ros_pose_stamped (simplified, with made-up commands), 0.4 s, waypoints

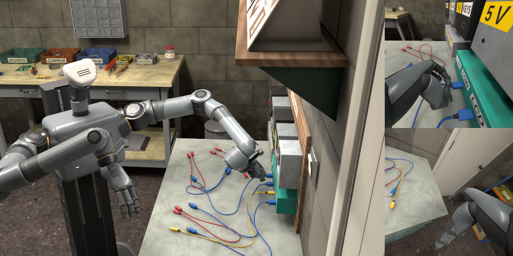R 500 -52 203, 0 0 -100, 100 0 0, 96, tips 17 -13 122, 29 106 123, 6 107 125, -18 107 121. L 539 547 73, 41 47 -78, 83 -55 11, 0, tips 16 -40 105, 24 -52 107, 6 -45 63, -14 -43 56. Base. Camera 1508 -473 1002, -74 51 -45, 58 81 -3
right_pose: {position: {x: 0.4997, y: -0.0518, z: 0.2031}, orientation: {x: 0.707, y: 0.707, z: 0.002, w: 0.000}}
right_gripper: {position: 0.0960}
right_thumb: {thumb_x: 0.0168, thumb_y: -0.0127, thumb_z: 0.1219}
right_index: {index_x: 0.0291, index_y: 0.1060, index_z: 0.1235}
right_middle: {middle_x: 0.0056, middle_y: 0.1070, middle_z: 0.1246}
right_ring: {ring_x: -0.0180, ring_y: 0.1068, ring_z: 0.1211}
left_pose: {position: {x: 0.5385, y: 0.5468, z: 0.0728}, orientation: {x: -0.824, y: -0.460, z: -0.313, w: 0.109}}
left_gripper: {position: 0.0000}
left_thumb: {thumb_x: 0.0159, thumb_y: -0.0405, thumb_z: 0.1047}
left_index: {index_x: 0.0244, index_y: -0.0515, index_z: 0.1073}
left_middle: {middle_x: 0.0056, middle_y: -0.0451, middle_z: 0.0633}
left_ring: {ring_x: -0.0136, ring_y: -0.0428, ring_z: 0.0561}
base: {forward: 0.0000, left: 0.0000, turn_left: 0.000}

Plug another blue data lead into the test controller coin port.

right_pose: {position: {x: 0.5027, y: -0.0496, z: 0.2014}, orientation: {x: 0.707, y: 0.707, z: 0.000, w: 0.000}}
left_pose: {position: {x: 0.5386, y: 0.5439, z: 0.0752}, orientation: {x: -0.824, y: -0.460, z: -0.314, w: 0.107}}
left_gripper: {position: 0.0004}
left_thumb: {thumb_x: 0.0208, thumb_y: -0.0559, thumb_z: 0.0969}
left_index: {index_x: 0.0234, index_y: -0.0331, index_z: 0.0959}
left_middle: {middle_x: 0.0056, middle_y: -0.0446, middle_z: 0.0637}
left_ring: {ring_x: -0.0134, ring_y: -0.0426, ring_z: 0.0561}
